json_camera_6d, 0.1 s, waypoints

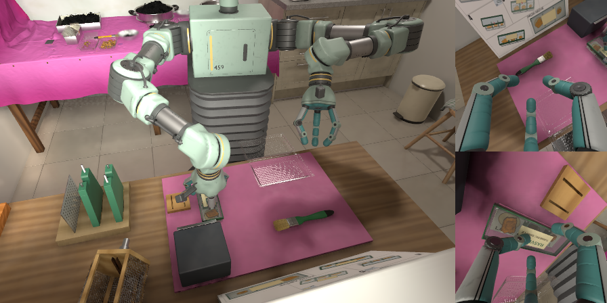R -57 131 801, -7 56 83, -22 -81 53, 52, tips 0 -10 143, 40 23 147, -40 23 147. L 243 -30 762, -8 100 1, -97 -7 -24, 46, tips 0 31 147, 27 -16 147, -27 -15 147. Base. Camera 688, 1 -74 -67
{"right": {"position": [-0.057, 0.131, 0.801], "rotation": [-0.972, 0.148, -0.183, -0.225, -0.815, 0.534], "gripper": 0.052, "thumb": [0.000, -0.010, 0.143], "index": [0.040, 0.023, 0.147], "middle": [-0.040, 0.023, 0.147]}, "left": {"position": [0.243, -0.030, 0.762], "rotation": [0.237, 0.024, -0.971, -0.969, -0.073, -0.238], "gripper": 0.046, "thumb": [0.000, 0.031, 0.147], "index": [0.027, -0.016, 0.147], "middle": [-0.027, -0.015, 0.147]}, "base": [0.000, 0.000, 0.000]}

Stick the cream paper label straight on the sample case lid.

{"right": {"position": [-0.058, 0.124, 0.799], "rotation": [-0.972, 0.149, -0.183, -0.226, -0.814, 0.535], "gripper": 0.053, "thumb": [0.000, -0.010, 0.143], "index": [0.040, 0.024, 0.147], "middle": [-0.040, 0.023, 0.147]}, "left": {"position": [0.243, -0.030, 0.762], "rotation": [0.237, 0.024, -0.971, -0.968, -0.073, -0.238], "gripper": 0.046, "thumb": [0.000, 0.031, 0.147], "index": [0.027, -0.016, 0.147], "middle": [-0.027, -0.015, 0.147]}, "base": [0.000, 0.000, 0.000]}
